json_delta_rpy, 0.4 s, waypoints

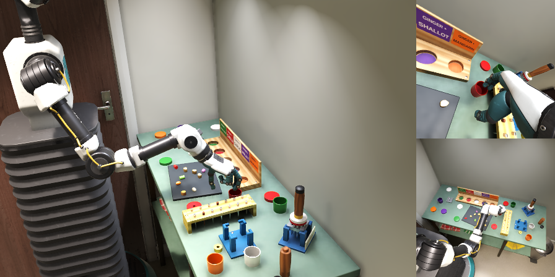R 544 -365 69, 0 0 -100, 95 -31 0, 60, tips 15 9 125, 24 84 125, 6 85 125, -10 40 66, -22 39 60. Base. Camera 230 -1522 873, 20 87 -46, 97 -25 -6

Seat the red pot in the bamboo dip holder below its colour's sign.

{"arm": {"position": {"x": 39.8, "y": -7.2, "z": -4.1}, "rotation": {"roll": 0.0, "pitch": 0.0, "yaw": 28.0}, "grip": 0.63, "thumb": {"thumb_x": 0.1, "thumb_y": -0.3, "thumb_z": 0.0}, "index": {"index_x": -0.2, "index_y": 0.9, "index_z": 0.0}, "middle": {"middle_x": 0.0, "middle_y": 0.3, "middle_z": 0.0}, "ring": {"ring_x": -0.1, "ring_y": -0.2, "ring_z": 0.3}, "little": {"little_x": 0.3, "little_y": 0.2, "little_z": -0.1}}}
